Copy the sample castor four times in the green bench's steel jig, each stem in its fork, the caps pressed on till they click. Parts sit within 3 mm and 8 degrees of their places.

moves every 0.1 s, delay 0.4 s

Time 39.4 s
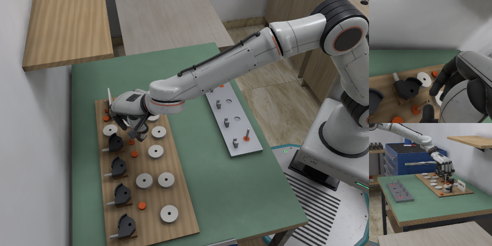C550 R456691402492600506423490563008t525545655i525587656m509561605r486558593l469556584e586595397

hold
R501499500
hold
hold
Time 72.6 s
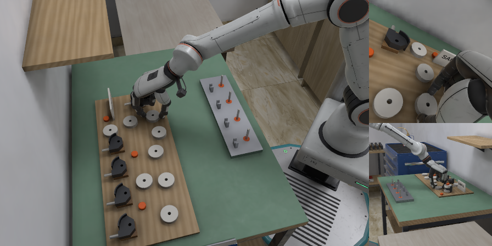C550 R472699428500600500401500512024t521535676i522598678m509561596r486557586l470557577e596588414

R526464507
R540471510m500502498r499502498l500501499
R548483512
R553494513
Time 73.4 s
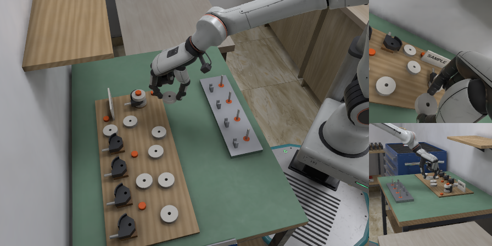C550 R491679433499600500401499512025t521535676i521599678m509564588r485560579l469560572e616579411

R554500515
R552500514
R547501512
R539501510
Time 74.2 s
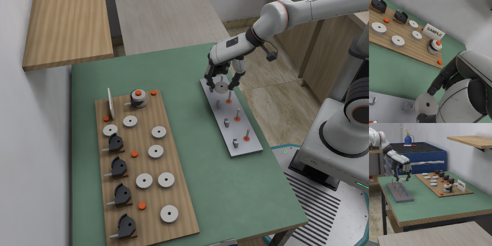C550 R536679443498600500401498512025t521535676i521599678m509564588r485560579l469560572e652577399

hold
hold
hold
hold
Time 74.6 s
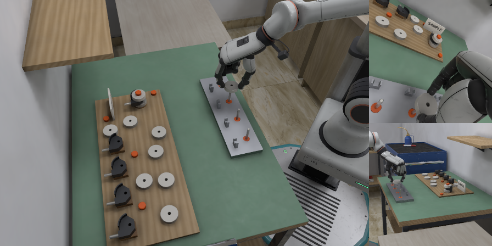C550 R543681445499600500401499512025t521535676i521599678m509564588r485560579l469560572e657579395

hold
R500500499
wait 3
R500504499
R501508498
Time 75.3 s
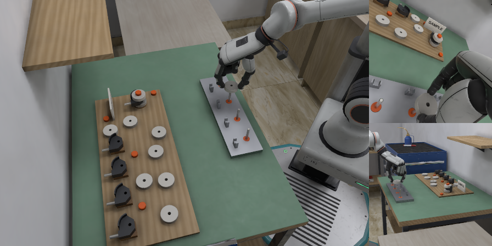C550 R542681445500600500401500512025t521535676i521599678m509564588r485560579l469560572e656578395

R500509499
R498507501
R499505501
R500504500
hold
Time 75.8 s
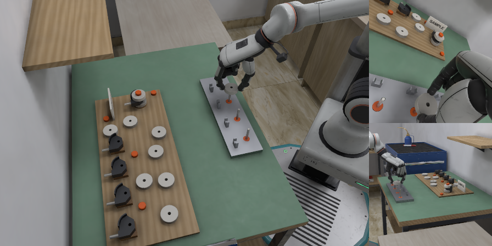C550 R543683445500600500401500512025t521535676i521599678m509564588r485560579l469560572e656578395

Rt503519496r500501500
hold
hold
R500506499
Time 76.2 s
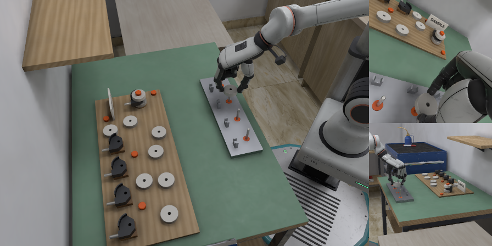C550 R542685445500600500401500512025t521535676i521599678m509564588r485560579l469560572e655578396

R500513499
R500518500
R500519500
R500517500
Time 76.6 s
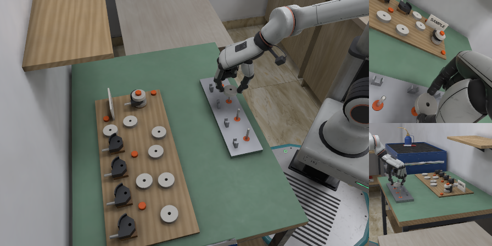C550 R542686445500600500401500512025t521535676i521599678m509564588r486561580l469560572e655578396

R501514499
R501509499
R500506500
hold
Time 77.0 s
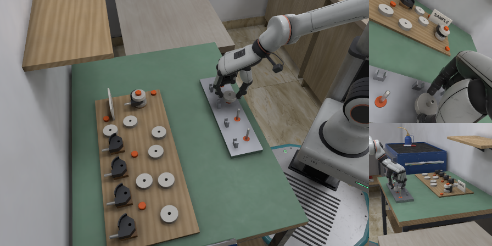C550 R542693445500600500401500512025t521535676i521599678m509564588r486561580l469560572e651577399

hold
hold
Rt501510498i501491498
R500500499500501500500t500501500i500499500
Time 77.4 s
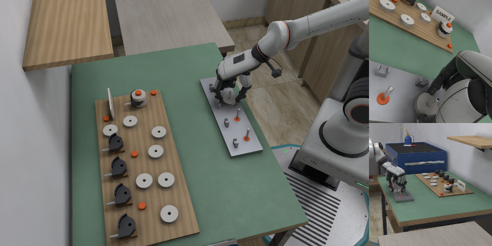C550 R542697445500600500401500512025t521535676i521599678m509564588r486561580l469560572e648577400

Rt500499500i500501500
R500498500t500498500i500501500
R500491500t500498500i500502500
R500482500t500498500i500502500
R498471498t500495500i500504500m500498506r500497504l501498504
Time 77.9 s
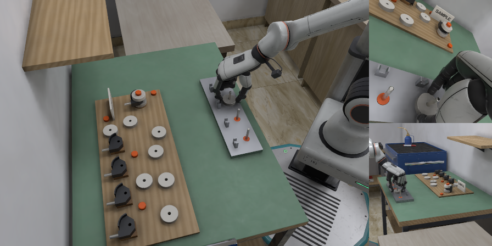C550 R542697445500600500401500513027t521534677i521600678m509564588r486561580l469560572e648577400

R493465496m500497510r500496505l500498504
R479470488m500497511r500498508l501497508
R465479479m500500509r500499505l500499505
R457490474m500501506l500500504
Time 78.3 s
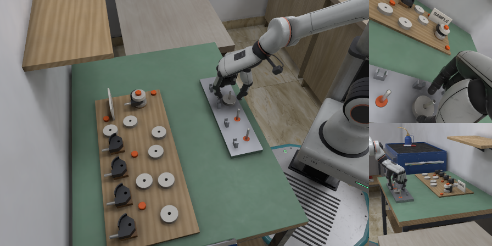C550 R542692445500600500401500513031t521531677i521603678m509564589r486561580l469560572e651577399

R454496473r500500503l501500502
R454499472m500500502r500500503l501500502
R454500471r500500503l501500502
R454500472500499502500r500500503l500500502
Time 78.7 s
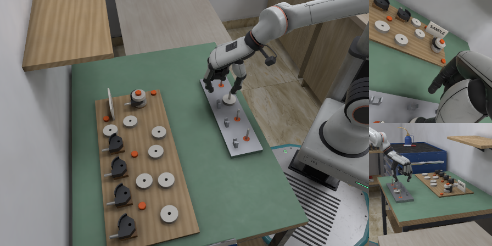C550 R534681440500600500401500513034t521527677i521605678m509561601r486557588l469556580e652577400

R454500472l500499502
R455500472
R455501472r500500501l501499501
R457506473
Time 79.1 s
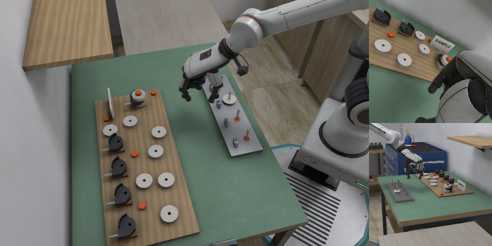C550 R511680428502600501401502513035t521527677i521606678m509561605r486557592l469557583e638576406

R460513475
R469521481
R480526487
R490524494
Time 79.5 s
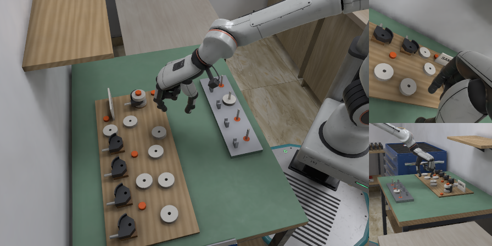C550 R491681416501600501401501512035t521527677i521606678m509561605r486557594l470555585e621578408

R497519498
R500510499
hold
hold
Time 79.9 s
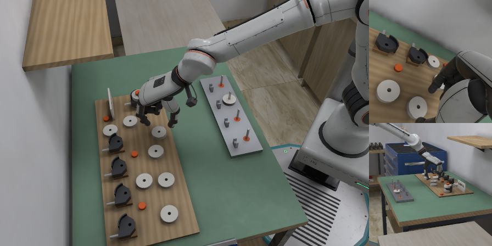C550 R479690409501600501401501512035t521527677i521606678m509561605r486557594l470555585e606582407

hold
hold
hold
R501499501
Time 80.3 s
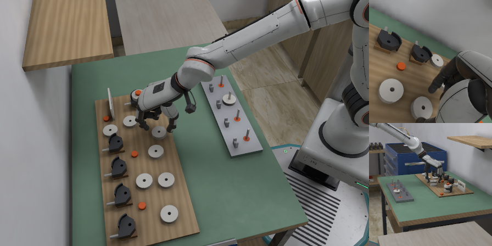C550 R478694409500600501401500512035t521527677i521606678m509561605r486557594l470555585e603583407

hold
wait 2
R502505499
R503510499
R502512499
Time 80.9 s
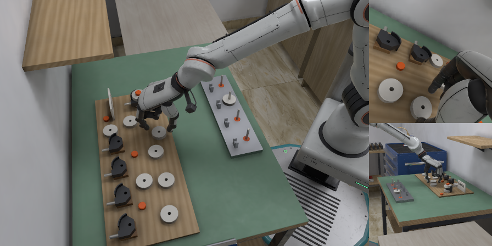C550 R478694409500600500401500512035t521527677i521606678m509561605r486557594l470555585e604583407

R501509500
R501504500
hold
hold
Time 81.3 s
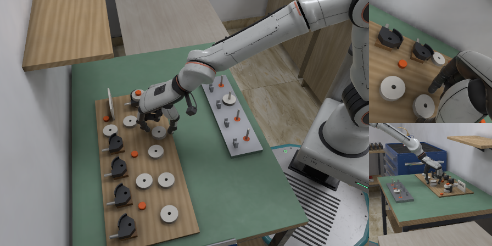C550 R479697409500600501401500512035t521527677i521606678m509561605r486557594l470555585e603584407

hold
Rt500505500i500495500
hold
Rt500505500i500494500
Rt500504500i500494500
Rt500504500i500494500
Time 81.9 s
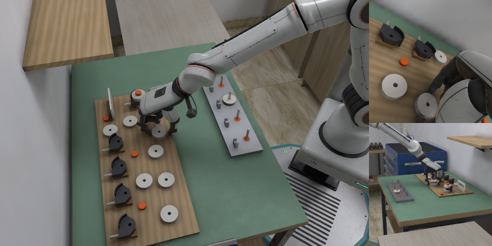C550 R479699409500600501401500512035t521527677i521606678m509561605r486557594l470555585e602584407

Rt500504500i500494500
Rt500503499i500495499r500500499l500500499
Rt501510498i501488497m500501497r500501496l500501497
Rt501517496i502482495m500500495r500500496l501500496
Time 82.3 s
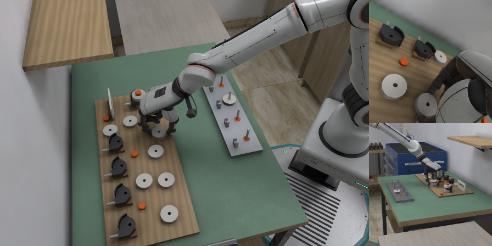C550 R479699409500600501401500512026t521533677i521600678m509561605r486557594l470555585e602584407

Rt501519495i502482495r500500496l501501496
Rt501520495i502482495m500500495r500500496l501501496
R501498500m500500496r500500496l501501496
R501491500t501519496m500500496r500501496l500501497
R501481500i503481496m500500496r500501496l500501497
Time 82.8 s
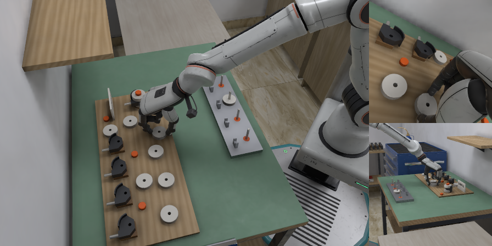C550 R479699409500600501401500512024t521534677i521597678m509562602r486557591l470556582e602584407

R504470503
R509465508m500500496r499501496l500501497
R518465518
R527470528m500501497r499502498l500501498
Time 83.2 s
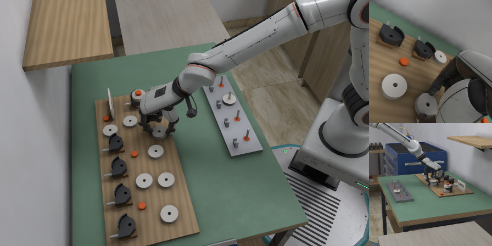C550 R479699409500600501401500512023t521535676i521597678m509562597r486557586l470557578e603584407

R534483535
R538493538m500502498r500502499
R539499539
R539500540
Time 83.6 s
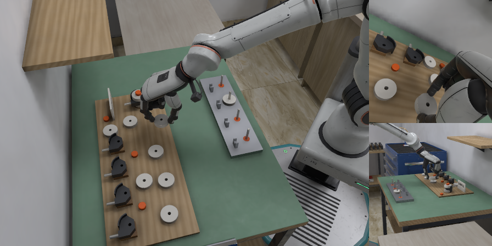C550 R483684413499600501401499512023t521535676i522597678m509562591r486558581l469559574e612580408

R540500540
R540500540
R539500539
R539501539
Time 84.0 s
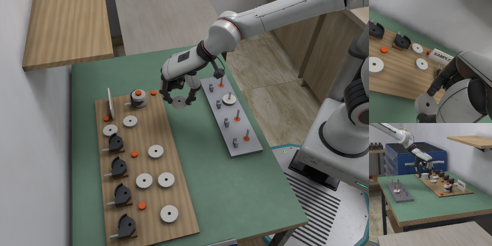C550 R498679428499600500401499512024t521535676i522597678m509564589r486560580l469559573e626577409

R538501539
R537500538
R533500533
R528501528
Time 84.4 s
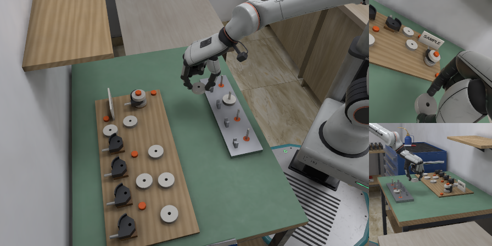C550 R515679445498600500401499512024t521535676i522597678m509564589r486561580l469559573e637576407

R521504520
R514505514
R506503507
hold
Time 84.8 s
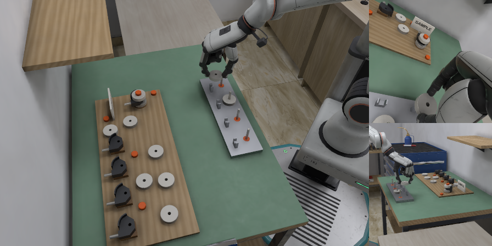C550 R531679461498600500401498512024t521535676i522597678m509564589r486561580l469559573e642576404

hold
hold
hold
hold
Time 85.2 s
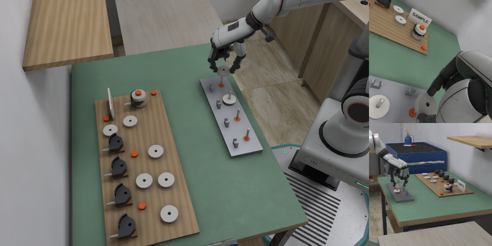C550 R538681467499600500401499512024t521535676i522597678m509564589r486561580l469559573e641576404

R500500499
hold
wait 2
R500504499
R500508499
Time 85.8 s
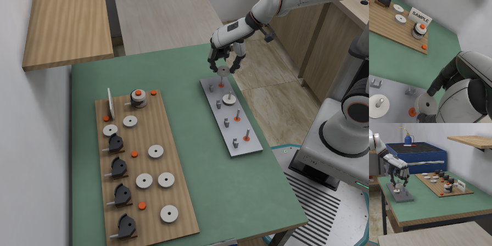C550 R538681467500600500401500512024t521535676i522597678m509564589r486561580l469559573e641576404

R499509500
R499506501
R499505500
R500504499
hold
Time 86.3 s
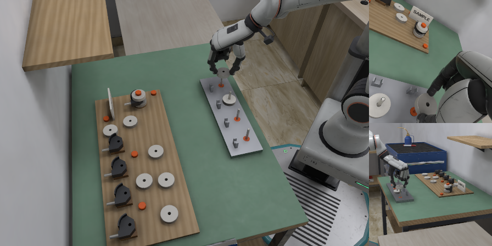C550 R537683467500600501401500512024t521535676i522597678m509564589r486561580l469559573e641576405

hold
hold
R500506500
R500513500
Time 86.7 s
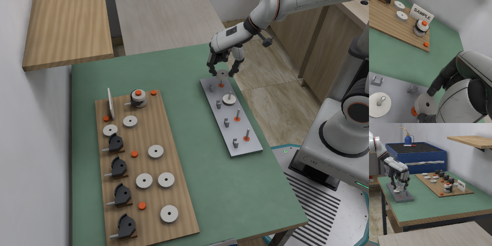C550 R537685467500600500401500512024t521535676i522597678m509564589r486561580l469559573e639576406

R501518499
R501518499
R501516499
R500514500
R500509500
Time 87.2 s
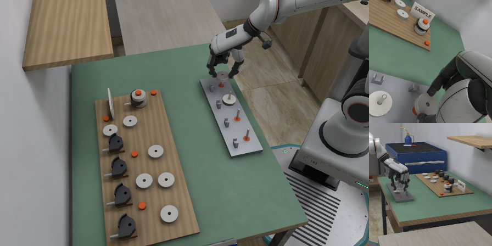C550 R537687467500600501401500512024t521535676i522597678m509564589r486561580l469559573e638576407

R500506499
hold
hold
R501500499
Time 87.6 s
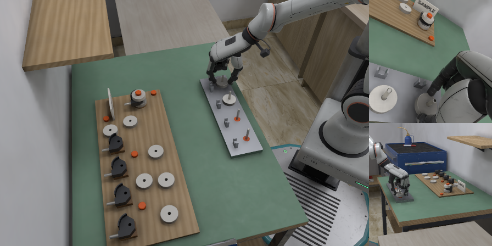C550 R537696467500600500401500512024t521535676i522597678m509564589r486561580l469559573e635576410

hold
Rt502514497i502486496
Rt501505499i501495499
Rt500499500i500501500
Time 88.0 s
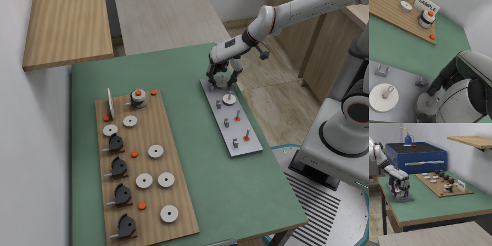C550 R537697467500600500401500512024t521535676i521597678m509564589r486561580l469559573e634576410

R500500499500501500500t500499500i500501500
R500498499t500498500i500501500
R500491500t500498500i500502500
R500482500t500495500i500506500m500499503r500499502l500499502
R499471497t500495500i500506500m500499508r500498506l500500504
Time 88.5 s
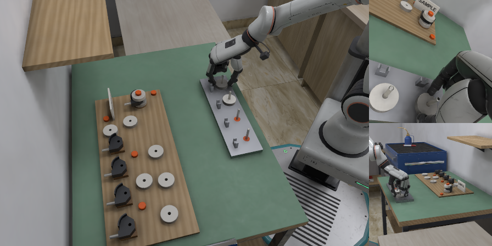C550 R537697467500600501401500512025t521534676i522598678m509564589r486561580l469559573e634576410

R496465492m500499508r500499505l500499505
R488469478500501499500m500500509r500498509
R481479463499502499500m500499508l502496505
R476489455500503500500m500499506r500499506l502497505
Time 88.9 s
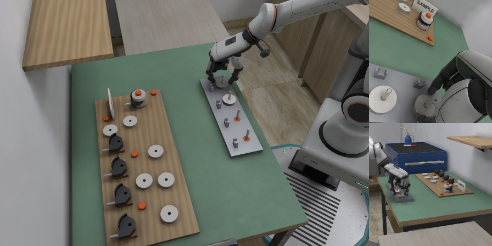C550 R537694467500600500401499513030t521531676i521602678m509564589r486560580l469559573e636576409

R475496453500503500500m500500504r500500503l501498504
R476499452499503500500l500500502
R476499452499503501500l500501502
R476500452499503501500
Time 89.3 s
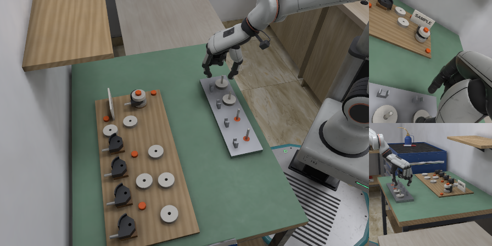C550 R532681458500600500401500515035t521528676i521606678m509562602r486557590l469557579e643576403

R476500451499504501500
R475500451499504501500
R476500452499504501500
R476500452499504501500
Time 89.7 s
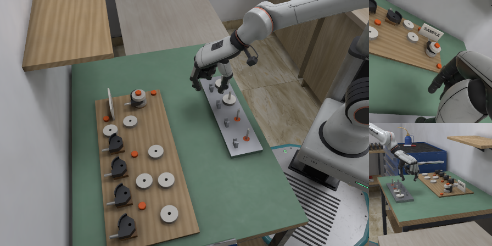C550 R523680441501600501402501519035t521528676i522606678m509562605r486557593l470555583e644576404

R476500452499504501500
R476500453499504501500
R476500453499504500500
R476500453499504500500
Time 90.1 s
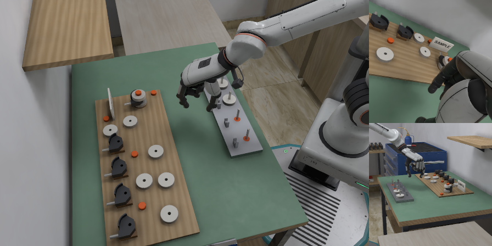C550 R510680418501600501403500526035t521528676i522606678m509562605r486557593l470556584e638576406

R476500453499504501500
R476500453500504501500
R477500453500504501500
R477500453499504501500
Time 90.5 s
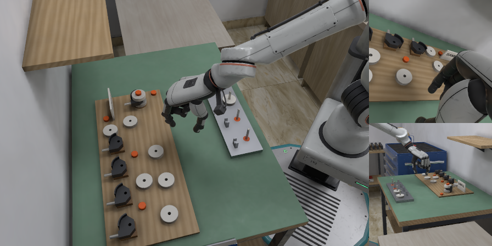C550 R499680397501600501405500532035t521528676i522606678m509562605r486557593l470556584e626577404

R476499454499504500500
R476499454499504500500
R476500454500503501500
R477500454500503501500
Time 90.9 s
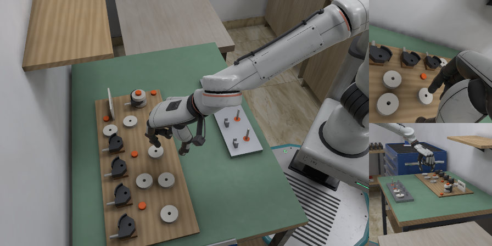C550 R488680377500600501408500539035t521528676i522606678m509562605r486557593l470556584e612581398

R477500454499503501500
R477500454499503501500
R478502456500502501500
R481506462500502501500
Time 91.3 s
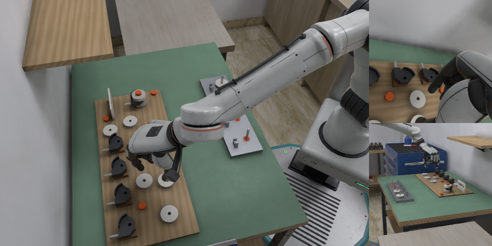C550 R476681356501600501410501544035t521528676i522606678m509562605r486557593l470556584e598588387

R485511470
R491513482
R495513491499500501500
R498508498
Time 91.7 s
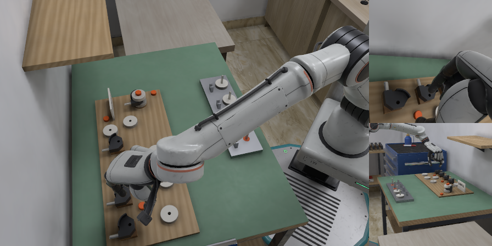C550 R466681336501600501413500549035t521528676i522606678m509562605r486557593l470556584e585601375

hold
hold
hold
R501499500
